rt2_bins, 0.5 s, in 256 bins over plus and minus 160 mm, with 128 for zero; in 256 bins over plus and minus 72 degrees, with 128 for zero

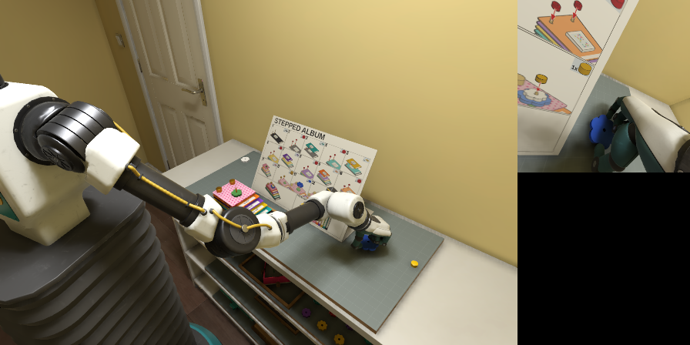R 431 -651 832, 0 0 -100, 74 -68 0, 31, tips 15 15 109, 16 77 108, 6 44 65, -10 41 58, -21 40 52. Base. Camera -280 -699 1558, 73 41 -56, 44 -89 -8

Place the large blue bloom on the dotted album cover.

0 114 187 192 128 128 141 212 128 128 128 128 128 128 128 129 126 128 130 127 128 129 127 128 128 128
